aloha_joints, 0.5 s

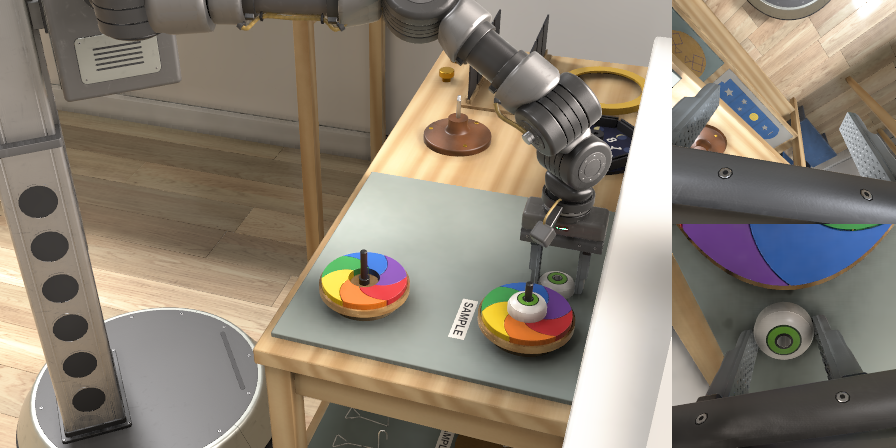R joints 93 20 133 54 53 26 137, 570 -574 25, 0 0 -100, -78 63 0, 52. L joints 122 7 -88 135 -70 26 -137, 313 50 287, 0 0 -100, 0 100 0, 110. Torso joints 693. Base. Camera -48 -1485 879, 25 78 -57, 95 -32 -3
[2.130, 0.124, -1.531, 2.351, -1.230, 0.460, -2.392, 1.00, 1.618, 0.344, 2.327, 0.942, 0.928, 0.462, 2.397, 0.47, 0.693, 0.000, 0.000, 0.000]

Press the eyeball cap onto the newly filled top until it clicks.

[2.130, 0.125, -1.530, 2.352, -1.230, 0.460, -2.391, 1.00, 1.667, 0.325, 2.295, 0.998, 0.946, 0.462, 2.380, 0.35, 0.693, 0.000, 0.000, 0.000]
